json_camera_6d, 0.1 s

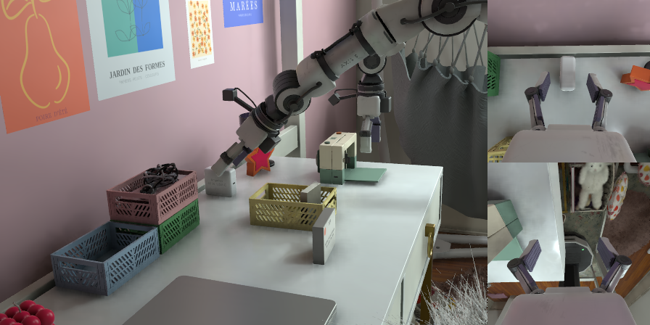R 318 -38 1413, 6 96 27, 41 -27 87, 96. L -35 3 1194, -58 63 52, 47 -26 84, 66. Camera 1151, -5 -96 -27
{"right": {"position": [0.318, -0.038, 1.413], "rotation": [-0.909, -0.060, 0.413, 0.413, -0.266, 0.871], "gripper": 0.096}, "left": {"position": [-0.035, 0.003, 1.194], "rotation": [-0.668, -0.730, 0.142, 0.468, -0.263, 0.844], "gripper": 0.066}}

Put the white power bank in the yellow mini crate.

{"right": {"position": [0.318, -0.038, 1.413], "rotation": [-0.909, -0.060, 0.413, 0.413, -0.265, 0.871], "gripper": 0.096}, "left": {"position": [-0.040, 0.023, 1.202], "rotation": [-0.662, -0.736, 0.145, 0.473, -0.259, 0.842], "gripper": 0.066}}
